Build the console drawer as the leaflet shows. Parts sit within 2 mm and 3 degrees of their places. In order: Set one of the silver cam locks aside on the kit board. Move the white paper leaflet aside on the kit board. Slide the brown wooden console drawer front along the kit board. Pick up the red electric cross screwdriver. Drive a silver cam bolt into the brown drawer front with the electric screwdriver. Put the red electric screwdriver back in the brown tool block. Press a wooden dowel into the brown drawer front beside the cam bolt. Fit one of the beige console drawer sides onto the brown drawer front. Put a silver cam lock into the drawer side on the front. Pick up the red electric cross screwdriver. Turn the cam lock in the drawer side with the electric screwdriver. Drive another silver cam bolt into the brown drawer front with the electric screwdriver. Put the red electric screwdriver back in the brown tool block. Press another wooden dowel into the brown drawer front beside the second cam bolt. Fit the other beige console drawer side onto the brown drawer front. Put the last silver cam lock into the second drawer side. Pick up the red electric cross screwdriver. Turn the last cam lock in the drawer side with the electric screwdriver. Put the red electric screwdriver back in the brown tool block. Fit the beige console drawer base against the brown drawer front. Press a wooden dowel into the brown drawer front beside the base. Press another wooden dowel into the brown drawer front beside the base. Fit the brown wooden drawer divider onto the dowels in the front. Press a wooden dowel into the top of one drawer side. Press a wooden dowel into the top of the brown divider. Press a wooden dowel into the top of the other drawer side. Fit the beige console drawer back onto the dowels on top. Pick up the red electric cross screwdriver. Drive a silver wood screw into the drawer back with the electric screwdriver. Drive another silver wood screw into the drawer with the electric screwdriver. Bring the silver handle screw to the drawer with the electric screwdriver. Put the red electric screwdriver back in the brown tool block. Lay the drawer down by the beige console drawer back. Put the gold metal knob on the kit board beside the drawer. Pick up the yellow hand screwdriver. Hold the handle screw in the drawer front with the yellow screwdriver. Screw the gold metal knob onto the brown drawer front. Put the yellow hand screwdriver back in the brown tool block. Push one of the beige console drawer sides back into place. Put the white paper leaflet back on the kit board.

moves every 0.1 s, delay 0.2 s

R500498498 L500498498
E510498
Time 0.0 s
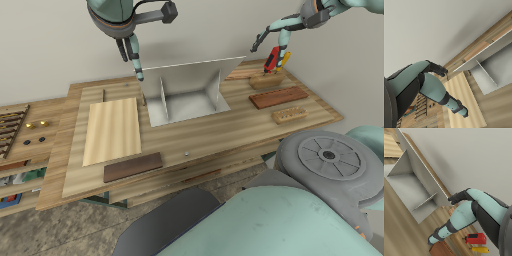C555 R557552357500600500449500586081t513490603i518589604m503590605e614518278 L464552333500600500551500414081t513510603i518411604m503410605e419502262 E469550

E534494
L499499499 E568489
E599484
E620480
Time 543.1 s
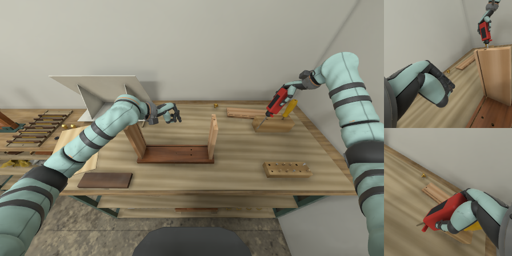C546 R594590376464592483503520598035t514515604i518563605m504563605e604571293 L486595351554584503460528413000t518463568i514460605m505464562e398592288 E500542

R492514481492509514500 L514519487497486488500
R491514481492509513500 L513519487497486488500
R491514481492508513500 L514518487498487487500
R491515481492509514500 L514518488498487487500
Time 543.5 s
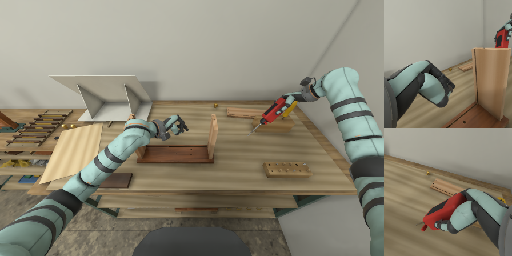C546 R589598367441578479512535593035t515515604i518563605m504563605e609580284 L493605345568572513488528405000t518463568i514460605m505464562e408612274 E500542

R491515481492509514500 L513518487497486488500
R491514481493509514500 L514518487497486488500
R491514481493509514500 L515519488498487489500e534518463
R491514481492509513500 L514519490498490492500e522510475
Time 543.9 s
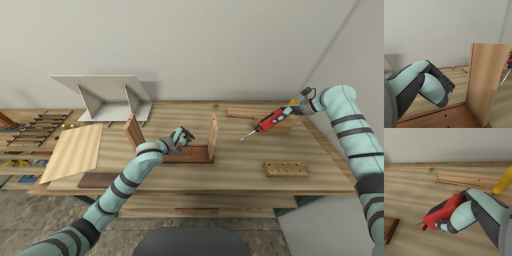C546 R585604360425563479516547587035t515515604i518563605m504563605e611585278 L499612341576560524510525404000t518463568i514460605m505464562e419623262 E500542

R491515481492508513500 L514517493499494494500e512505487
R490516481492508514500 L513517497500497497500e506502497
R490514481492509514500 L513516499e502499504
R490515481492509513500 L513516499e501498506
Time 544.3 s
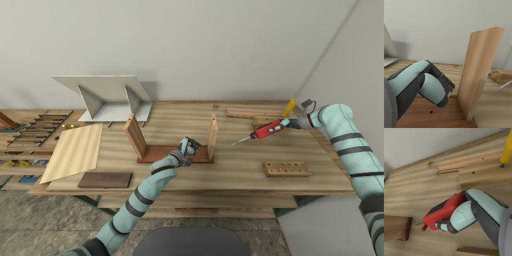C546 R581611352412544484516560579035t515515604i518563605m504563605e613593269 L506620339579552532525521405000t518463568i514460605m505464562e430628251 E500542

R490515480492509513500 L512515498e505500503
R490515480492509514500t504545478i499467487 L511513498
R489515481493508513500 L510511499
R484516484494506511500 L506506499
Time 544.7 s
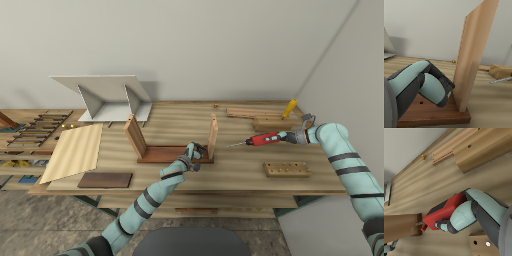C546 R577618344403523493513572568035t515515604i518563605m504563605e613601258 L512628339579551533525521406000t518463568i514460605m505464562e431628251 E500542

R481517489496505507500 L501501499
R481514494498503504500
R483510498
R490504499
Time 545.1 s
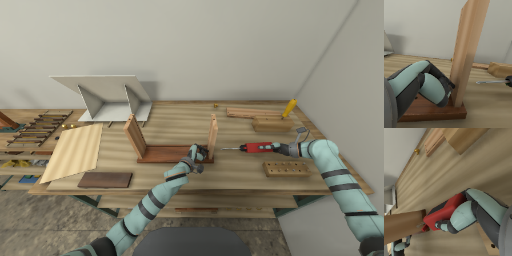C546 R569626339400508502508579561035t514516604i516563605m503563605e608609249 L514630339579551533525521406000t518463568i514460605m505464562e434629251 E500542

R496500499
hold
hold
hold
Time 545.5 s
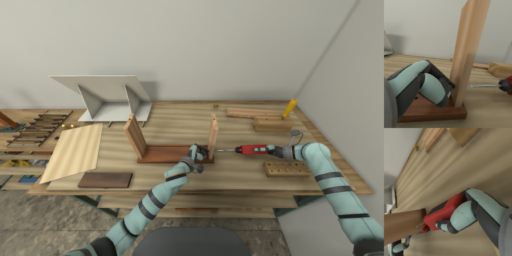C546 R566628339400508502507579561035t514516604i516563605m503563605e607610249 L514630339579552532525521405000t518463568i514460605m505464562e434629251 E500542

R499497499
Rt503544478i501468487
R499497500 L498498500
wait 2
Ri498467486m501481493
